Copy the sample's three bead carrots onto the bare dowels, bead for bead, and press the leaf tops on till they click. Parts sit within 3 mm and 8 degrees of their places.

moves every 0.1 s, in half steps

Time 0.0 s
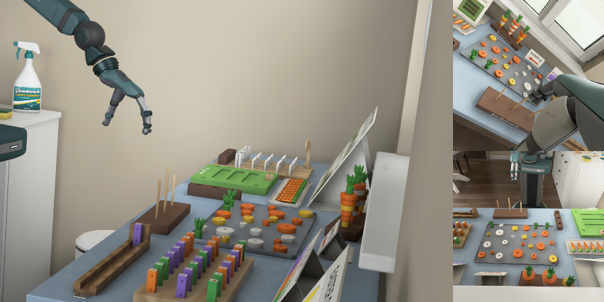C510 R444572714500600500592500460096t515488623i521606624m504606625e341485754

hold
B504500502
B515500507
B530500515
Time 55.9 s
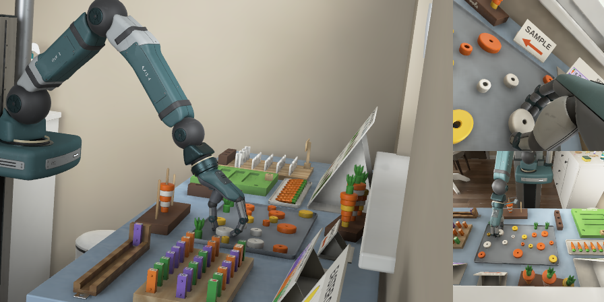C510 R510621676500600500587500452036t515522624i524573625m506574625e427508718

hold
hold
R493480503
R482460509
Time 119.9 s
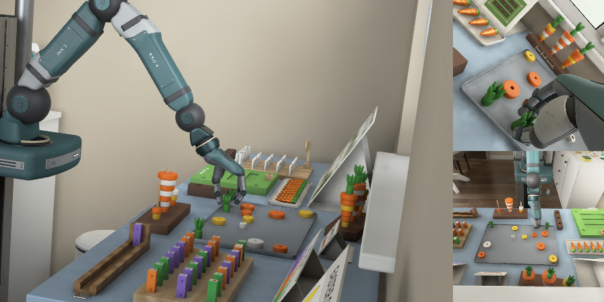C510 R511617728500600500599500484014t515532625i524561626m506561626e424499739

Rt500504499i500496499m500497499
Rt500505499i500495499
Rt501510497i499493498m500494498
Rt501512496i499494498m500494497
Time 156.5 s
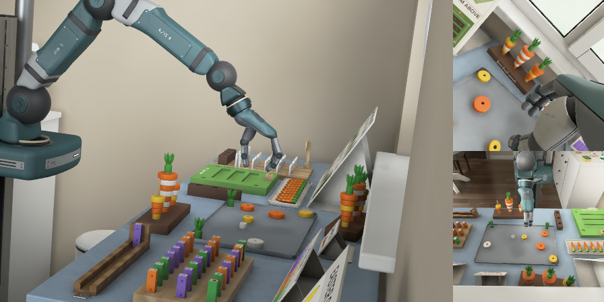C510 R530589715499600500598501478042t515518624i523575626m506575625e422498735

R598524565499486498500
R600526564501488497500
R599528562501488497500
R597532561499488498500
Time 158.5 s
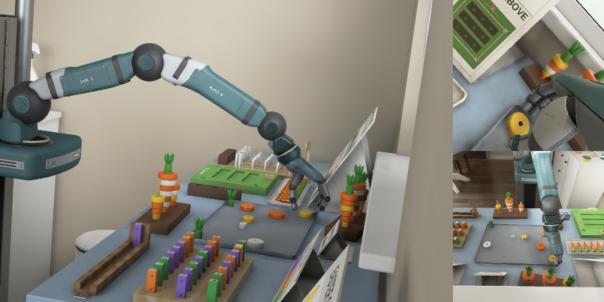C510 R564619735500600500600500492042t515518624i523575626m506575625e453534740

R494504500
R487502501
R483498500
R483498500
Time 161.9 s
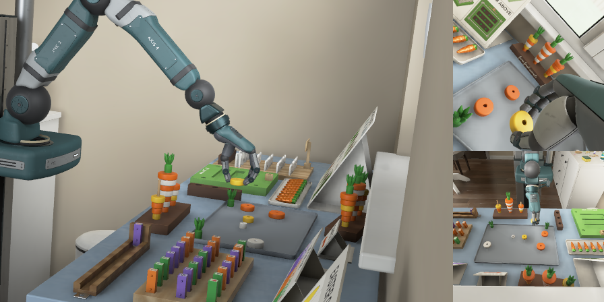C510 R514601723501600500598499481030t515524624i524569625m506569625e418495739

R393470468501512502500
R393468467501512502500
R393470467500512504500
R391474467500514504500
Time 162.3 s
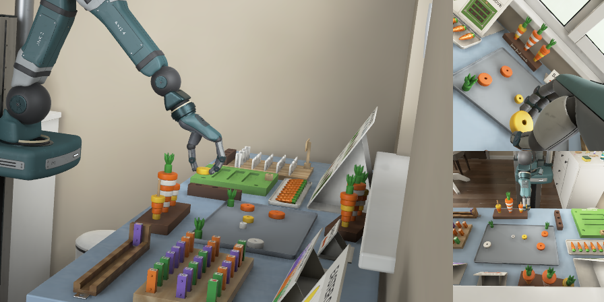C510 R492594717501600500596499472030t515524624i524569625m506569625e399487740

R395480468501514502500
R421494473501512502500
R450508481499508503500
R476512488
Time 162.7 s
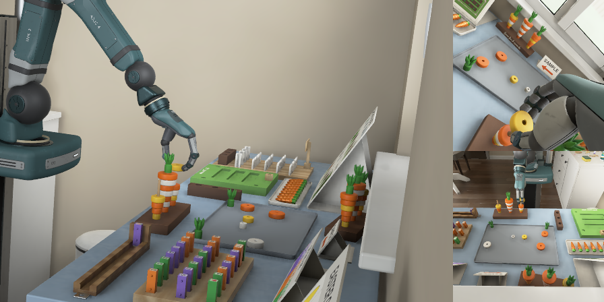C510 R478593714500600500594500465030t515524624i524569625m506569625e386484743

hold
R497500497
R499500498
hold
R501502497
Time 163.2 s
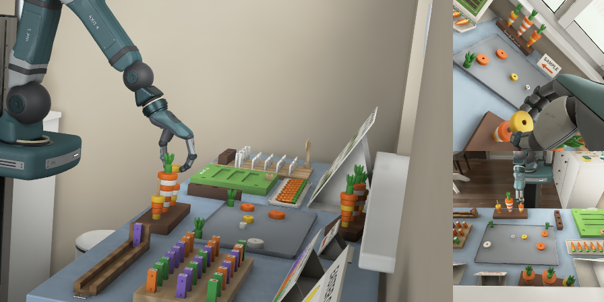C510 R476594713500600500594500465030t515524624i524569625m506569625e385484743

R501504497
R499506498
R500506500
R500508500
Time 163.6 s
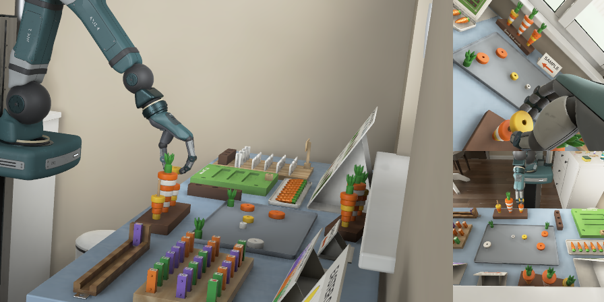C510 R477595713500600500594500465030t515524624i524569625m506569625e386484742

R500508500
R500508500t502513498m500494499
R500508500
hold
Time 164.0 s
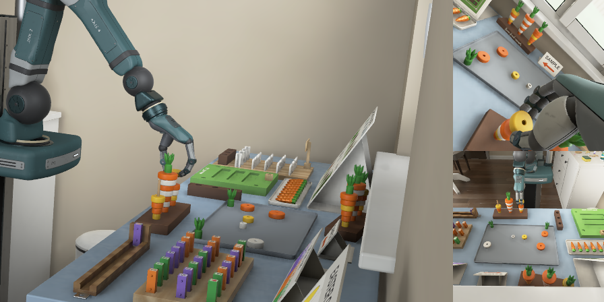C510 R476597713500600500594500465030t516523624i524569625m506569625e388484742

hold
hold
R500510500
R500518500
R500522500
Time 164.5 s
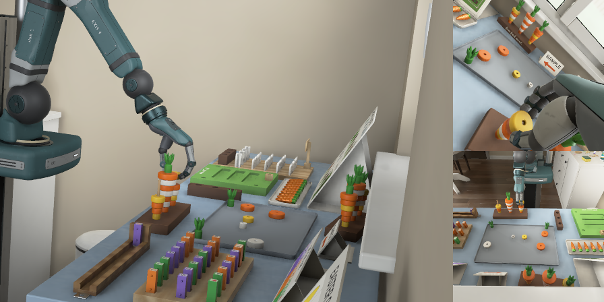C510 R476598713500600500594500465030t516523625i524569625m506569625e389485741

R500518500
hold
hold
R500500500
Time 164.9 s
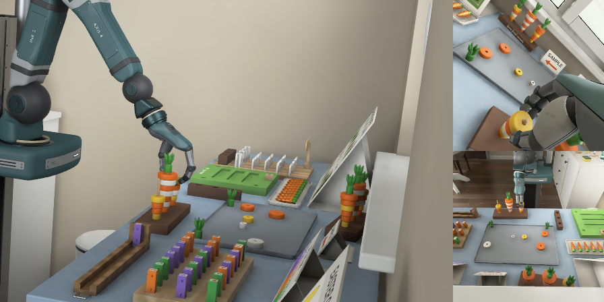C510 R476601713500600500594500465030t516523625i524569625m506569625e391485741

hold
Rt501509498i499495499m500496499
R500502500t500503500i500498500m500499500
Rt500499500i500501500m500501500
R500502500t500497500i500503500m500503500
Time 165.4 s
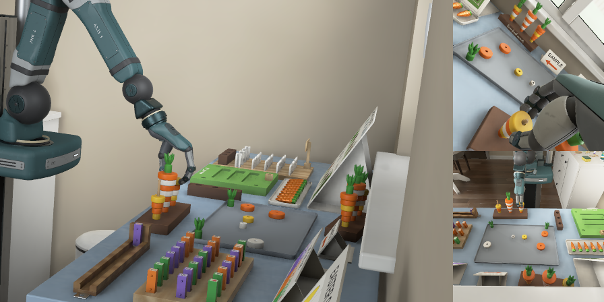C510 R477602713500600500594500465032t516522625i524569626m506570626e391485740

Rt500495500i500505500m500505500
R500490500i500506500m500506500
R500476500t499497500i500504500m500504500
R500464500t499499500
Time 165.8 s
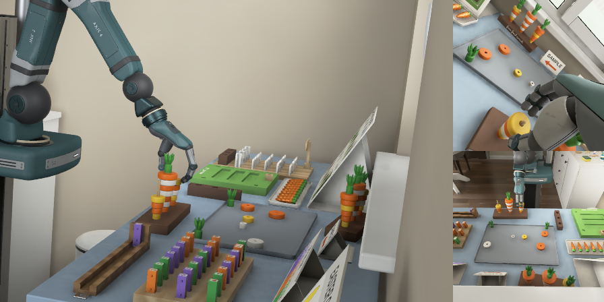C510 R477600713500600500594500465043t516518625i524576626m507576626e390485741

R498462501
R500474500
Rt500501500
hold
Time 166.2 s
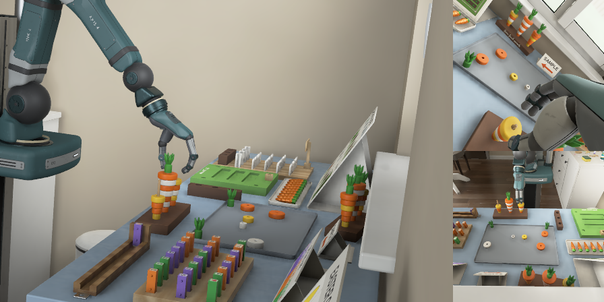C510 R476594713500600500594500465043t515517625i524576626m507576626e386484743

hold
R517500515500496500500t500506500i500495500m500495500
R536502531500490500500
R557506548500484500500i500494500m500495500
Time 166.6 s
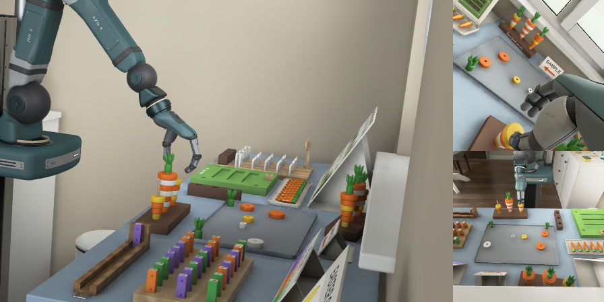C510 R479594714500600500594500467038t515521625i524574626m507574626e388484742

R573508560500480500500t500504499i500498499m500498499
R581508570500480500500t500508498i499496499m500496499
R581506571502480499500t500501500i500499500m500499500
R580508574501482497500t500498500
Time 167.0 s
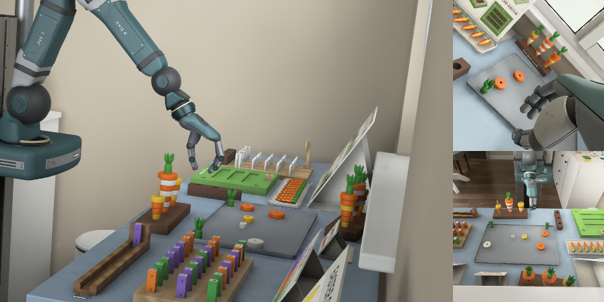C510 R493596726499600500598501480026t515528624i524569625m506569625e400487742

R580510574501482497500
R577520571500484500500
R568530564500486500500
R545536543501492497500
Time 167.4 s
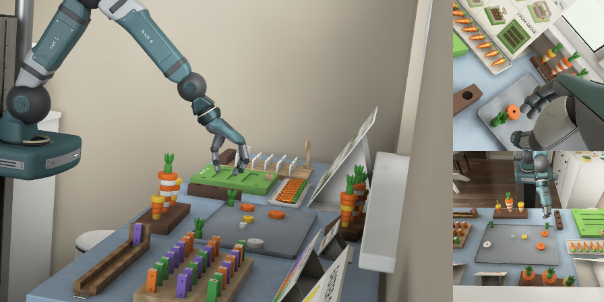C510 R511600741499600500600501494030t515524624i524569625m507570625e413493744

R521532522501496497500
R506520510
hold
hold
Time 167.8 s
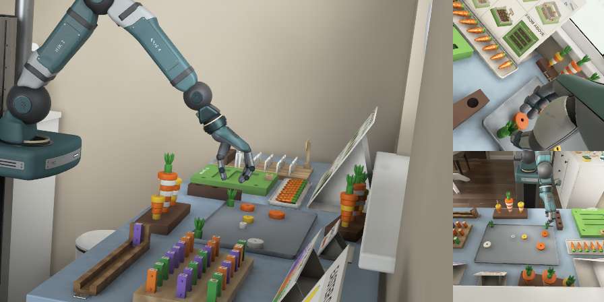C510 R514605744500600500600500495030t515524624i524569625m507570625e418495745

hold
R499518498
R499536498
R499548498
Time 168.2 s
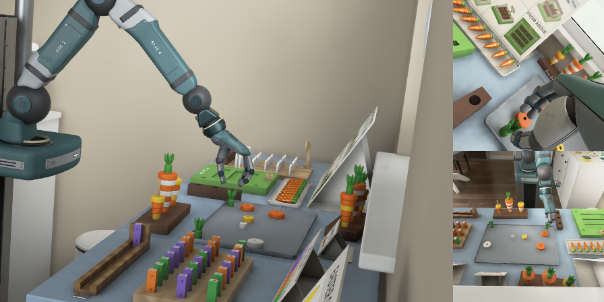C510 R514608744500600500600500495030t515524624i524569625m507570625e420496744

R499548498
R499542498
R500530500
R500514500
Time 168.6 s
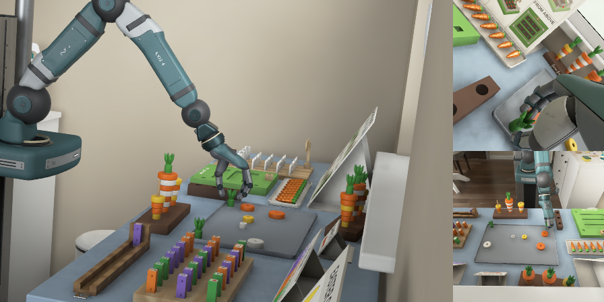C510 R514616744500600500600500495030t515524624i524569625m507570625e425499744

hold
hold
Rt500505500i500494500m500494500
Rt500511500i500489500m500488500
Rt500511500
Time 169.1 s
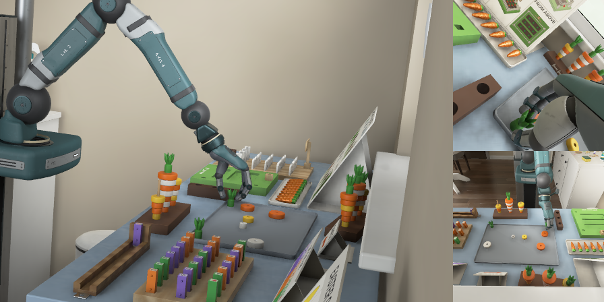C510 R514617744500600500600500495021t515528624i524564626m507564626e425500744

Rt500503499i499498499m500498499
Rt500498500i500497500m500498500
Rt500504499i499497499m500497499
Rt501510497i499493498m499493498
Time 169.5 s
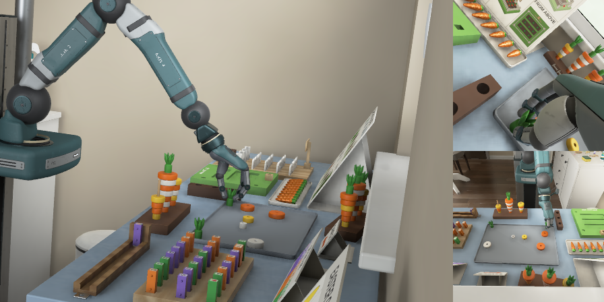C510 R514617744500600500600500495012t515532624i524559625m507559625e425500744

Rt501515495i499493497m499493496
Rm499494497
Rt501513496i499493498m500494497
hold
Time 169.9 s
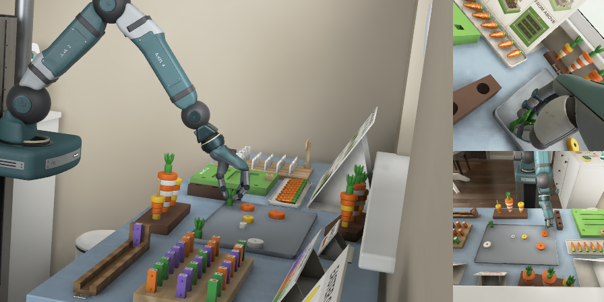C510 R514617744500600500600500495008t516535623i524558625m506558624e425500744

hold
R494478496500502500500
R484454487
R460436468499508498500
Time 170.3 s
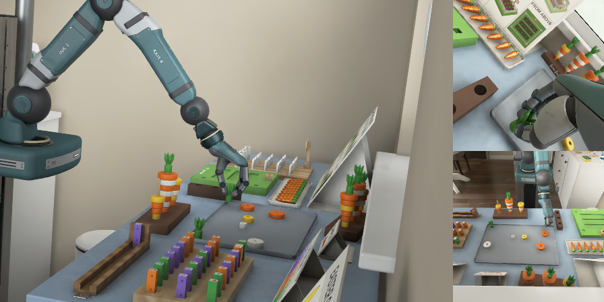C510 R513614743500600500600500495008t516534623i524557625m506558624e422497744

R440434450500512496500
R425440439500516496500
R420446432499516498500
R419450430499518498500
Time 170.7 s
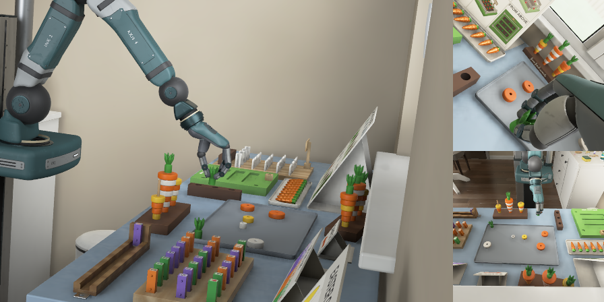C510 R498600732503600500599497484008t516534623i524557625m506558624e404488742

R417450429499520498500
R416452427499520498500
R419460430497520499500
R437480443497516499500
